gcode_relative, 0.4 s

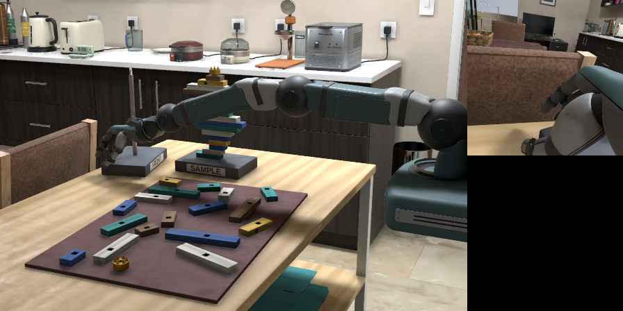R 945 62 55, 49 41 -77, 83 -50 26, 26, tips 15 18 124, 15 75 125, 6 43 74. Base. Camera -113 1376 526, 43 -86 -27, -90 -44 -1

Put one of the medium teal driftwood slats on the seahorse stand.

G91 G1 X1.5 Y-4.1 Z-27.0 A0.0 B0.0 C0.0 S26.1
